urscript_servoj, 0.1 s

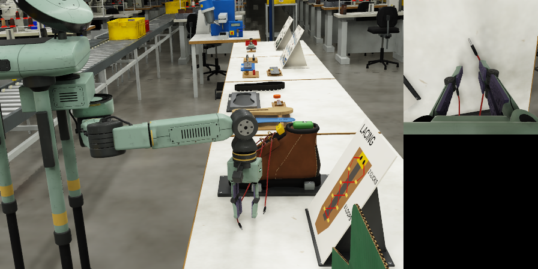R joints 83 101 -89 83 -79 92 115, 662 -378 31, 1 0 -100, -91 41 0, 34. Torso joints 617. Base. Camera 463 -1659 647, 7 95 -29, 100 -8 -5
servoj([1.4553, 1.7599, -1.5454, 1.4565, -1.3841, 1.6122, 2.0043])
rq_move(183)
set_torso([0.617])
set_base([0.000, 0.000, 0.0000])

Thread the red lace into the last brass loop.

servoj([1.4698, 1.7609, -1.5446, 1.4663, -1.3819, 1.6137, 2.0044])
